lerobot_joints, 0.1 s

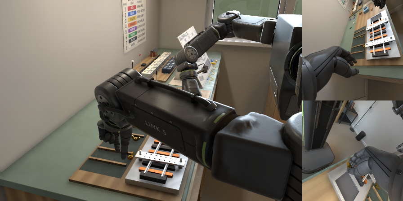R joints 93 56 -112 120 116 -53 -68, 353 -129 85, 0 -1 -100, -45 90 -1, 6, tips 13 30 104, 20 48 106, 5 48 105, -8 36 47, -18 35 43. L joints 85 82 -86 113 106 -56 -29, 454 301 173, 0 1 -100, -58 82 1, 16, tips 13 -25 105, 20 -53 105, 5 -53 105, -9 -34 55, -18 -33 50. Torso joints 750. Base. Camera 248 750 514, 27 -87 -41, -96 -30 0
{"right_j1.pos": 92.5, "right_j2.pos": 55.7, "right_j3.pos": -112.2, "right_j4.pos": 120.3, "right_j5.pos": 116.2, "right_j6.pos": -52.6, "right_j7.pos": -67.9, "right_grip.pos": 8, "right_thumb_x.pos": 12.9, "right_thumb_y.pos": 29.6, "right_thumb_z.pos": 104.3, "right_index_x.pos": 20.3, "right_index_y.pos": 48.4, "right_index_z.pos": 105.5, "right_middle_x.pos": 5.3, "right_middle_y.pos": 48.3, "right_middle_z.pos": 105.2, "right_ring_x.pos": -8.2, "right_ring_y.pos": 35.6, "right_ring_z.pos": 47.1, "right_little_x.pos": -18.2, "right_little_y.pos": 34.9, "right_little_z.pos": 42.6, "left_j1.pos": 84.5, "left_j2.pos": 82.1, "left_j3.pos": -85.7, "left_j4.pos": 112.9, "left_j5.pos": 105.8, "left_j6.pos": -56.2, "left_j7.pos": -29.3, "left_grip.pos": 19, "left_thumb_x.pos": 12.5, "left_thumb_y.pos": -25.1, "left_thumb_z.pos": 104.7, "left_index_x.pos": 19.6, "left_index_y.pos": -53.2, "left_index_z.pos": 105.2, "left_middle_x.pos": 5.1, "left_middle_y.pos": -53.4, "left_middle_z.pos": 105.3, "left_ring_x.pos": -8.5, "left_ring_y.pos": -34.3, "left_ring_z.pos": 55.3, "left_little_x.pos": -17.5, "left_little_y.pos": -33.2, "left_little_z.pos": 50.1, "t1.pos": 750.0, "forward.pos": 0.0, "left.pos": 0.0, "turn_left.pos": 0.0}

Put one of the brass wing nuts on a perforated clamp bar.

{"right_j1.pos": 93.0, "right_j2.pos": 44.2, "right_j3.pos": -110.1, "right_j4.pos": 118.7, "right_j5.pos": 116.6, "right_j6.pos": -50.6, "right_j7.pos": -62.3, "right_grip.pos": 0, "right_thumb_x.pos": 14.0, "right_thumb_y.pos": 40.6, "right_thumb_z.pos": 100.3, "right_index_x.pos": 19.1, "right_index_y.pos": 42.6, "right_index_z.pos": 103.7, "right_middle_x.pos": 4.4, "right_middle_y.pos": 43.6, "right_middle_z.pos": 102.6, "right_ring_x.pos": -9.0, "right_ring_y.pos": 36.2, "right_ring_z.pos": 46.5, "right_little_x.pos": -17.9, "right_little_y.pos": 34.9, "right_little_z.pos": 42.5, "left_j1.pos": 84.4, "left_j2.pos": 82.1, "left_j3.pos": -85.8, "left_j4.pos": 112.9, "left_j5.pos": 105.8, "left_j6.pos": -56.0, "left_j7.pos": -29.4, "left_grip.pos": 19, "left_thumb_x.pos": 12.6, "left_thumb_y.pos": -25.1, "left_thumb_z.pos": 104.7, "left_index_x.pos": 19.7, "left_index_y.pos": -52.7, "left_index_z.pos": 105.5, "left_middle_x.pos": 5.1, "left_middle_y.pos": -53.9, "left_middle_z.pos": 105.7, "left_ring_x.pos": -8.6, "left_ring_y.pos": -34.4, "left_ring_z.pos": 54.5, "left_little_x.pos": -17.6, "left_little_y.pos": -33.2, "left_little_z.pos": 49.9, "t1.pos": 750.9, "forward.pos": 0.0, "left.pos": 0.1, "turn_left.pos": 0.0}
